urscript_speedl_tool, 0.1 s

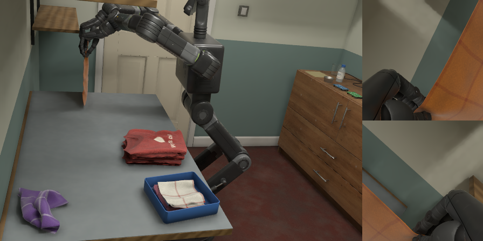R -448 503 2037, -12 99 -8, -90 -14 -41, 0, tips 14 40 126, 22 50 125, 4 49 127, -12 47 121, -27 49 109. L -392 504 1811, -18 95 -24, 97 13 -22, 0, tips 14 -45 124, 23 -54 127, 4 -52 126, -12 -47 121, -27 -49 109. Base. Camera 784, 5 40 92, 99 -13 0

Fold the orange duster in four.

speedl(in_tool([0.013, -0.054, -0.003, 0.00, 0.00, 0.00]), a=5) # right
rq_move(254) # right
set_thumb([0.000, 0.000, 0.000]) # right
set_index([0.000, 0.000, 0.000]) # right
set_middle([0.000, 0.000, 0.000]) # right
set_ring([0.000, 0.000, 0.000]) # right
set_little([0.000, 0.000, 0.000]) # right
speedl(in_tool([0.024, 0.046, -0.008, -0.01, 0.07, -0.01]), a=5) # left
rq_move(255) # left
set_thumb([0.000, 0.000, 0.000]) # left
set_index([0.000, 0.000, 0.000]) # left
set_middle([0.000, 0.000, 0.000]) # left
set_ring([0.000, 0.000, 0.000]) # left
set_little([0.000, 0.000, 0.000]) # left
set_base([0.000, 0.000, 0.00])
